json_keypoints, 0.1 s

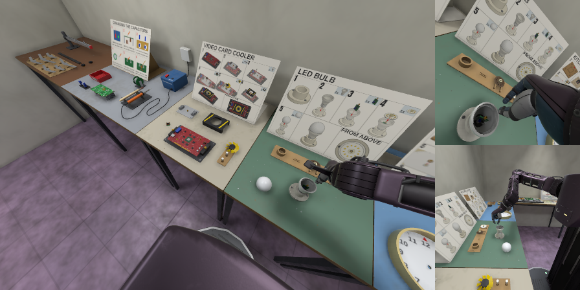R 457 -137 102, 0 1 -100, 98 -19 0, 1, tips 12 29 105, 13 50 106, 6 37 57, -9 35 50, -18 35 45. Base. Camera 113 38 548, 51 32 -80, 54 -84 0
{"arm": {"points": [457.3, -137.8, 222.3, 446.5, -135.0, 102.4, 467.4, -139.1, 102.3], "thumb": [11.9, 29.2, 104.9], "index": [13.1, 49.7, 105.7], "middle": [5.5, 36.5, 56.9], "ring": [-8.5, 34.6, 50.1], "little": [-18.3, 34.5, 45.0]}, "base": [0.0, 0.0, 0.000]}

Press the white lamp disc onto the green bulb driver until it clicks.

{"arm": {"points": [502.8, -174.3, 221.9, 492.1, -171.4, 101.9, 512.9, -175.5, 101.8], "thumb": [12.3, 30.0, 104.7], "index": [13.1, 49.1, 105.6], "middle": [5.5, 36.6, 60.9], "ring": [-8.5, 32.8, 52.3], "little": [-17.7, 33.4, 48.6]}, "base": [-0.1, -0.1, 0.000]}
